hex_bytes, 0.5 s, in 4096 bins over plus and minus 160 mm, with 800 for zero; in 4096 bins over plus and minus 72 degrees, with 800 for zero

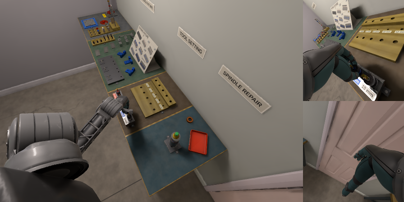R 345 298 -346, 0 100 0, 89 0 45, 96, tips 15 -12 123, 21 106 124, 4 106 125, -13 107 122. L -154 713 422, 0 100 1, -6 1 -100, 20, tips 15 -29 124, 24 -65 125, 7 -64 125, -10 -41 65. Base. Head 63 56. Camera 782, 0 83 56, 100 0 0

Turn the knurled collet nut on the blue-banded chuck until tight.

80080080080080080000080080080080080080080080080080080080080E7F58037FA802BAFF4A7FC7F77FD8018197F47FA8107FA8007FF7CD800800800800800
